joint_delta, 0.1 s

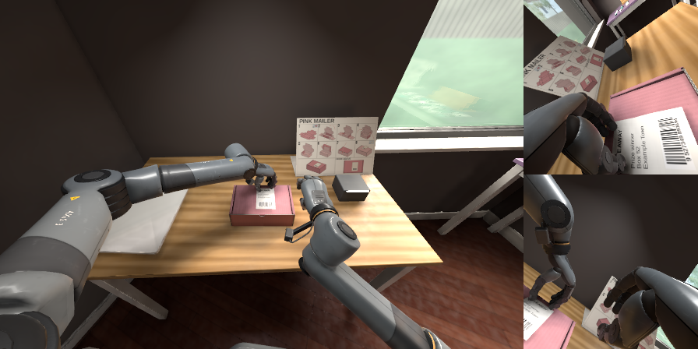R joints 7 34 -43 131 -32 -60 60, 528 -80 1013, 64 7 -76, 76 9 65, 25, tips 17 26 123, 25 67 124, 6 67 124, -14 68 120. L joints 67 47 -76 88 77 -40 0, 660 51 897, 6 2 -100, -57 82 -2, 37, tips 16 -19 124, 26 -72 125, 6 -73 125, -15 -73 121. Torso joints 664. Base. Head 6 41. Camera 132 9 1428, 75 8 -66, 11 -99 0

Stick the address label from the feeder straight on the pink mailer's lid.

R501502504498504502499501t500500500i500500500m500500500r500500500 L498493495490500499496502t501500500i500496501m500500500r500500500 B500500500 E500501
